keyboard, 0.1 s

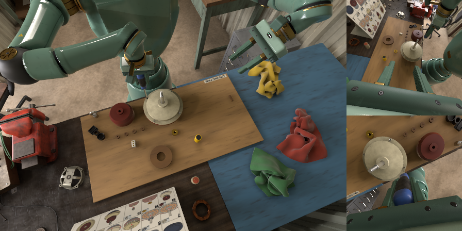R -123 583 386, -1 100 -1, -99 -1 -11, 29. L 207 441 360, -67 70 -23, -33 0 95, 45. Base. Camera 801, 0 93 38, 100 0 0

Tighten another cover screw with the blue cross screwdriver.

R> a1 w1 e12 x10
